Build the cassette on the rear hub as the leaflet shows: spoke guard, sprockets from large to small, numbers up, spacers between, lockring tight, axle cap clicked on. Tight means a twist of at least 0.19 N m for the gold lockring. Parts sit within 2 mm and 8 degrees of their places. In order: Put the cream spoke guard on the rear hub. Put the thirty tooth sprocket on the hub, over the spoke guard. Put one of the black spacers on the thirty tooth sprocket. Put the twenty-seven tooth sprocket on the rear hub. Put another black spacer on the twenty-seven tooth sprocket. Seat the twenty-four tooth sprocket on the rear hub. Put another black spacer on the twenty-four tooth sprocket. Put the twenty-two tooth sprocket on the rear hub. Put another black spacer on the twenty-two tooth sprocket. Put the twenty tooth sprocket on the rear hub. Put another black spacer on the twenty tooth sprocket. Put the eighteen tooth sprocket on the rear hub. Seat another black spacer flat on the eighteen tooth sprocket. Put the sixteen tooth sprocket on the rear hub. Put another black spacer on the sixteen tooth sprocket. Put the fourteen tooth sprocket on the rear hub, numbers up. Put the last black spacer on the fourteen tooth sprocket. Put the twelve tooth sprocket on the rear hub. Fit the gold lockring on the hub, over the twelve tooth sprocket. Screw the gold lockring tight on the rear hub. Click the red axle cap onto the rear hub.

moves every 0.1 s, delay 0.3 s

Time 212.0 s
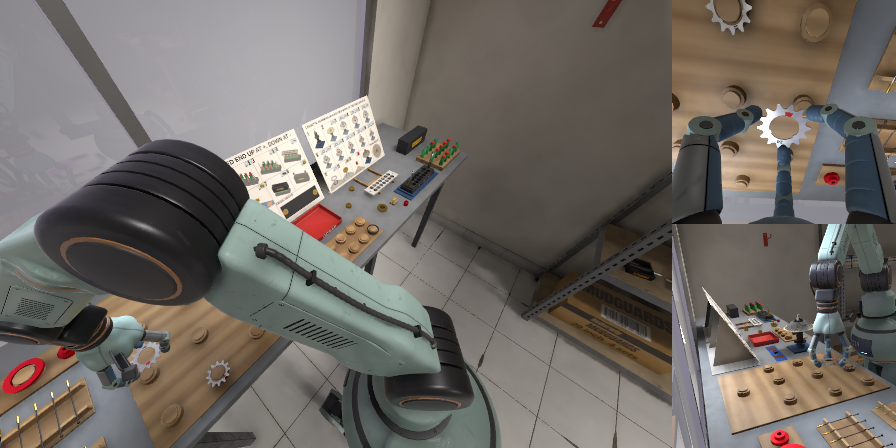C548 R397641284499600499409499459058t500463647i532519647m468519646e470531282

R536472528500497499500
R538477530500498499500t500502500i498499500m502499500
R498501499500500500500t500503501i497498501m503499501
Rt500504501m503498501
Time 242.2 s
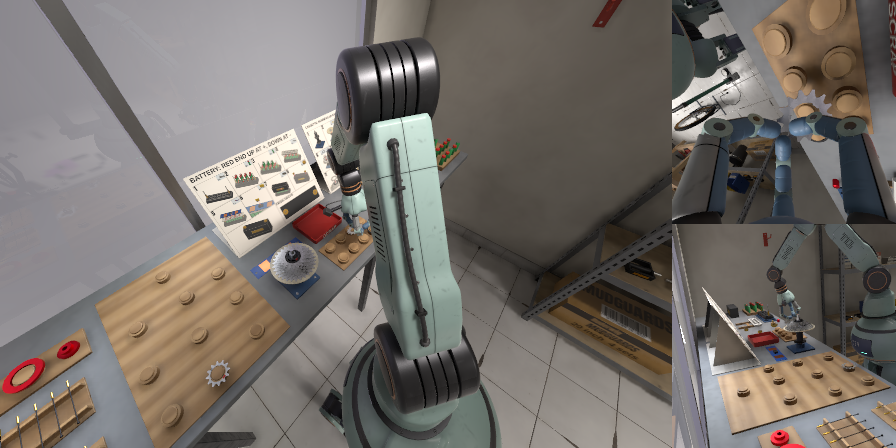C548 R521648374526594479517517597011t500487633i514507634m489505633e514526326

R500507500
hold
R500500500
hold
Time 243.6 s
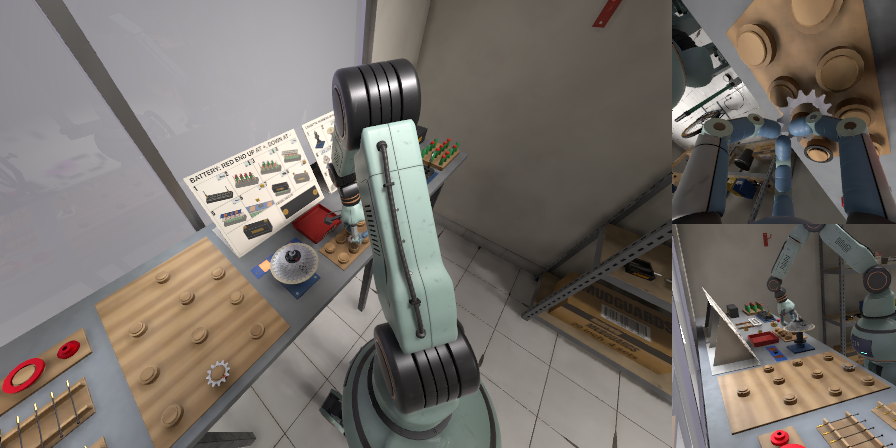C548 R521659375526594476524518595011t500487633i514507634m489505633e512534334

hold
hold
R500501500
R500502499
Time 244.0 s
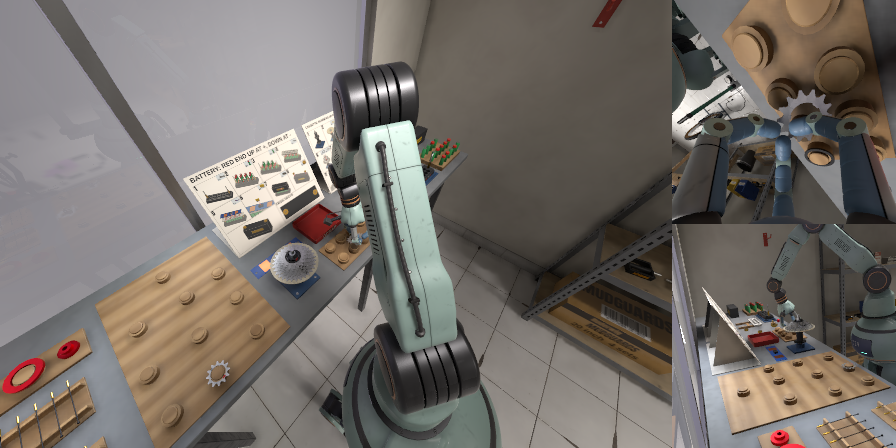C548 R521660375526594476525517595011t500487633i514507634m489505633e513534334

R500503499
R500503500
R500502500
R500502500
hold
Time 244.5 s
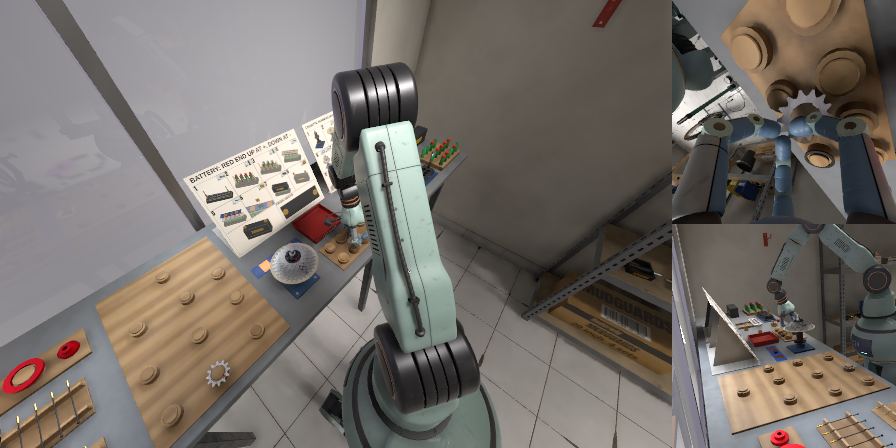C548 R521661374526594476525517595011t500487633i514507634m489505633e512534335

hold
Rt500502499m504501499
hold
Ri494497496m503501499
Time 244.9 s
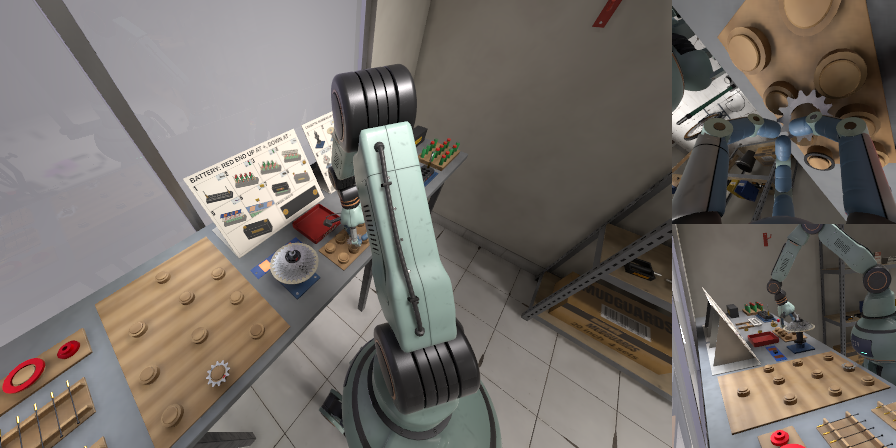C548 R521661374526594476525517595011t500487633i514507634m489505633e512535335

Rt500501500i498499499m501500500
Rt500499500i501501500m499501500
Rt500496500i503502500m497502500
Rt500494500i505503500m495503500
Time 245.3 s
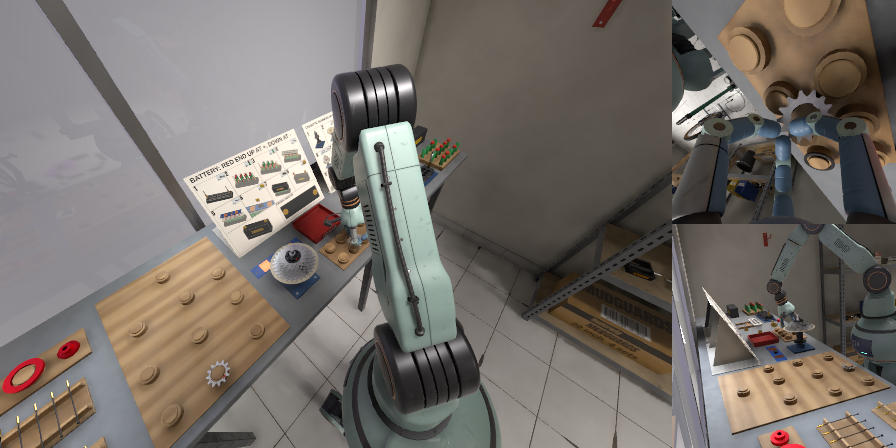C548 R521661375526594476525517595011t500487633i514507634m489505633e512535335

Rt500494500i504502500m493504500
Ri502501499m495503500
hold
Rm499501500
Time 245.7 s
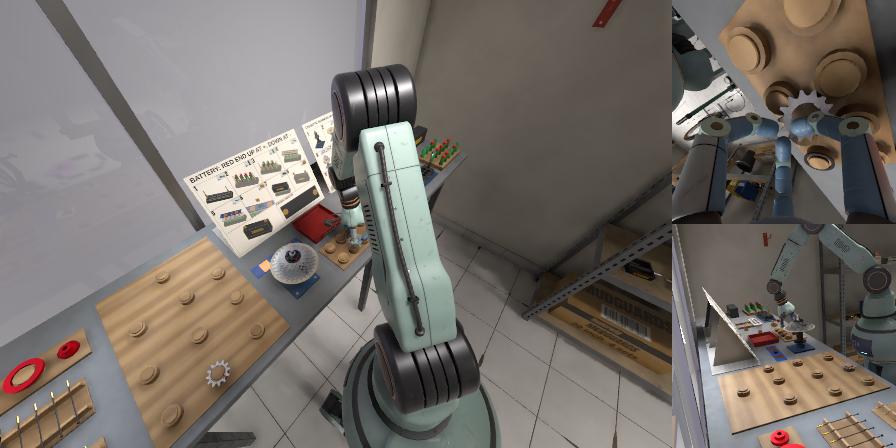C548 R521661374526594476525517595017t500484633i516509634m487507633e512535335

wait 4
R500497500
R500493500
R500486500
R500481500
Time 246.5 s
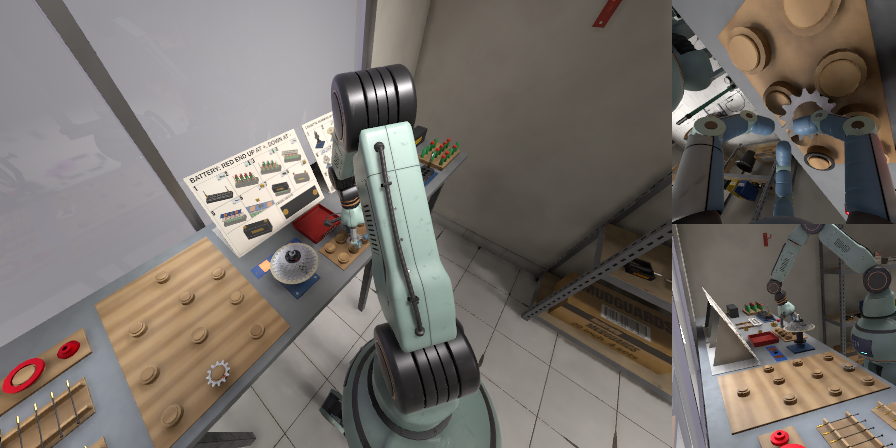C548 R521661374526594476525517595024t500480633i518510633m482510633e512535335

R500480500
R500484500
R500491500
hold
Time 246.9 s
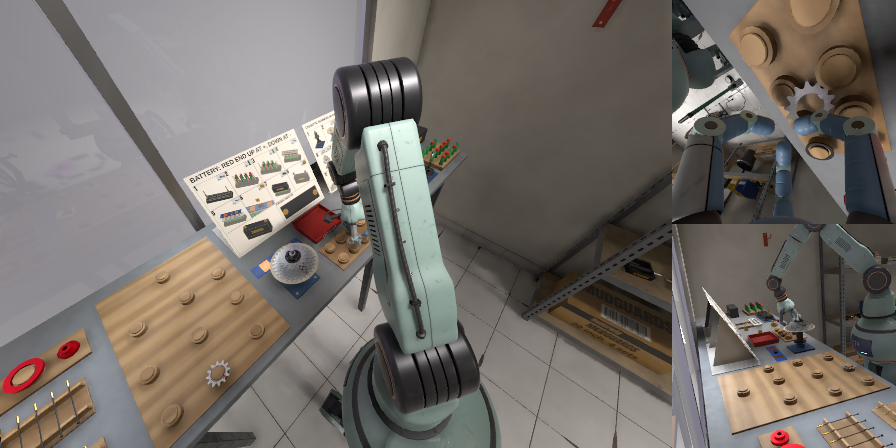C548 R521656375525594476525517595024t500480633i518510633m482510633e513532332

hold
hold
Rt500498502i502502502m498502502
Rt500485511i513508511m487508511
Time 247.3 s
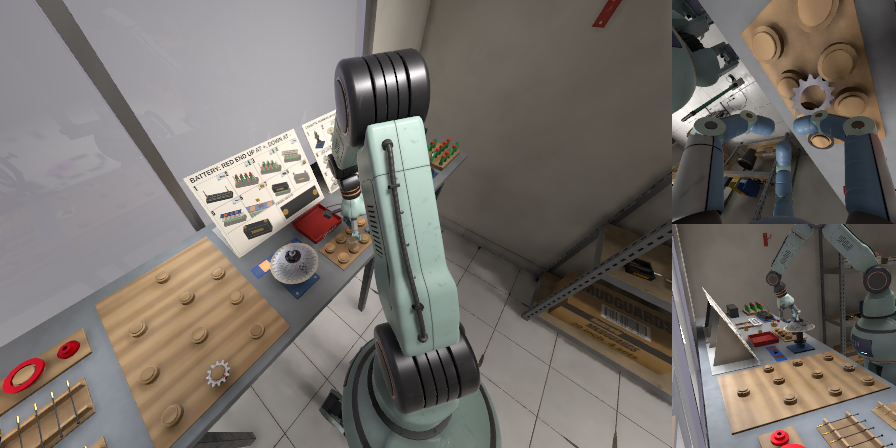C548 R521651374525594476525517595024t500480633i518510633m482510633e514530330

Rt500465516i532519517m467519517
Rt500449512i546527512m454527512
Rt500454503i541524503m459524503
Rt500470498
hold
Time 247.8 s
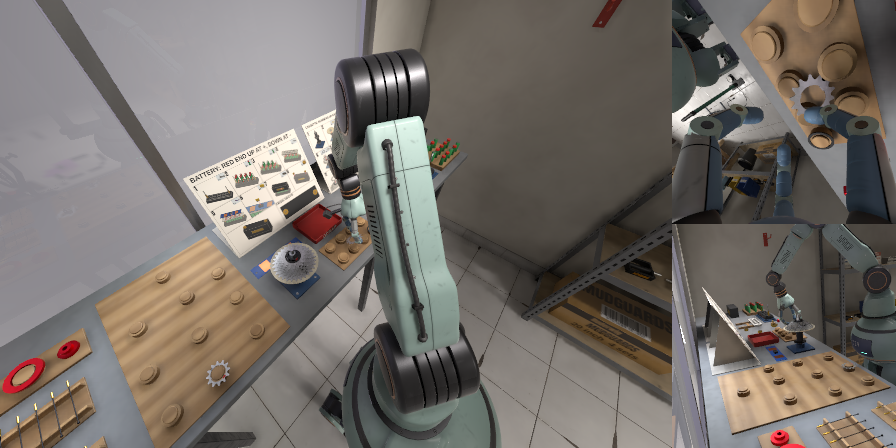C548 R521651374526594476525517595070t500457647i537521647m463521647e514530330

hold
hold
R501499499503506500500t500513500i490494500m510494500
R501497499507511500500t500513500
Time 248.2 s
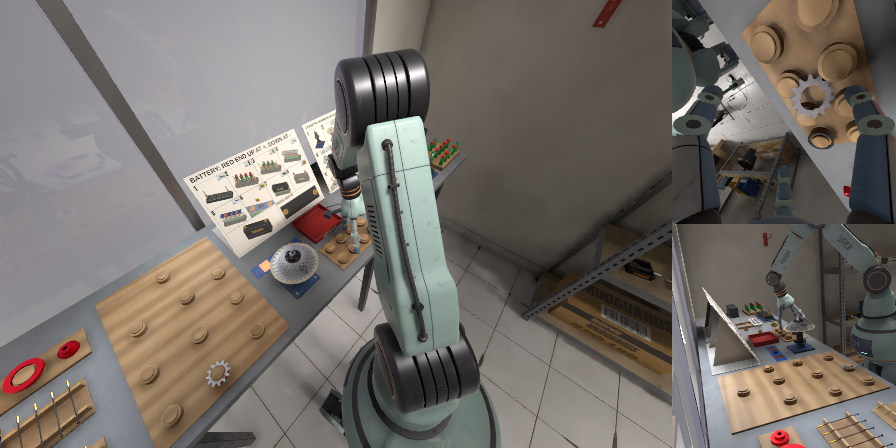C548 R521651374526594476525517595142t500418647i570541647m430541647e514530330

R501497499509515501500i491495499m509494499
R501497499510518503500t500506499i492495499m508495499
R501497499510521504500t500505500i491495500m509495500
R502497499510522504500t500505500i490494500m511494500
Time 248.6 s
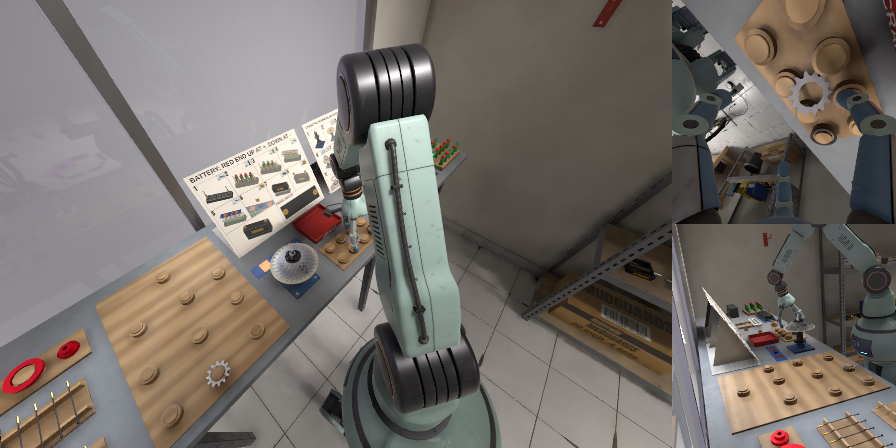C548 R521651374523595480536511593125t500430647i561535647m439535647e514528328

R502497499510524505500t500506500i489494500m511494500
R501497498510526506500t500507500i490494500m510494500
R501498498510527507500t500508500i490494500m510494500
R501498499509527508500t500508500i490494500m510494500
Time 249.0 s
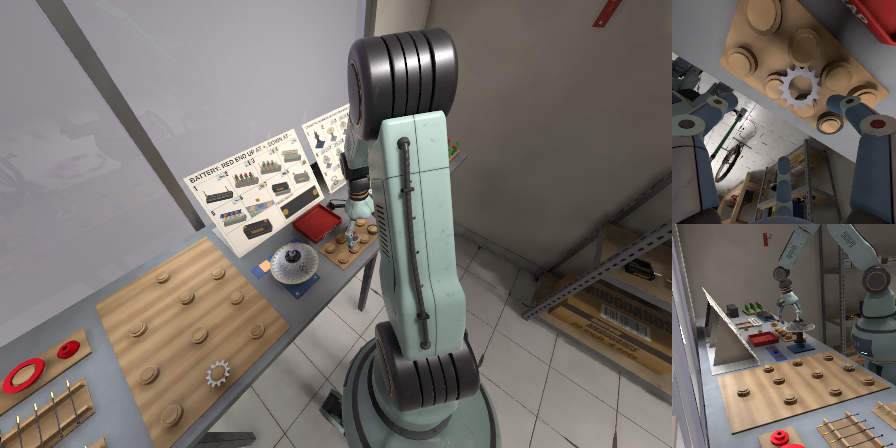C548 R521650374512599489563501578105t500436647i551530647m449529647e517524323

R502499498508528509500t500508500i490494500m510494500
R502500498507529510500t500509500i490494500m510494500
R502500498507530511500t500509500i489494500m511494500
R502500498506530512500t500511500i489494500m511494500
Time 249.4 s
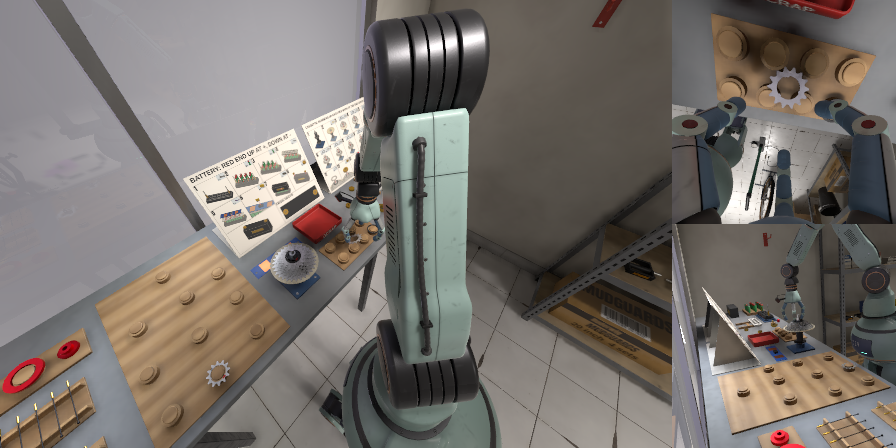C548 R522649374499600501589500546081t500445647i539523647m461522647e520520318

R502501498504530514500t500512500i489494500m511494500
R501502499503530515500t500512500i489494500m511494500
R501502499503530516500t500513500i489494500m511494500
R502502499502529517500t500513500i494496500m505497500
